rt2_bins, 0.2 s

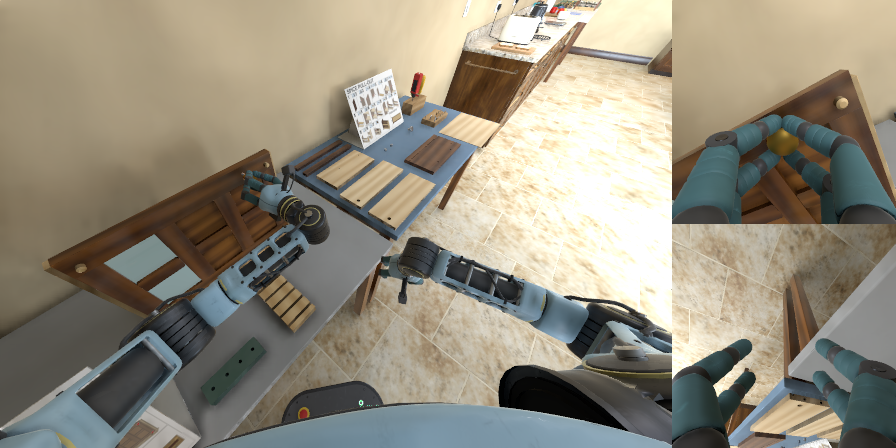R 413 -248 857, 32 -13 -94, 39 92 1, 59, tips 19 -38 131, 19 38 131, -19 38 131, -19 -38 131. L 610 128 1091, 77 64 0, 55 -67 -50, 0, tips 19 5 128, 19 -9 131, -19 -11 128, -19 7 130. Base. Camera 130 -13 1463, 63 -10 -77, -16 -99 0

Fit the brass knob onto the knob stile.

0 128 128 128 128 128 128 119 128 128 128 128 128 128 128 128 128 128 128 128 131 130 128 128 128 128 255 128 128 128 128 128 128 128 128 128 128 128 128 128 128 128
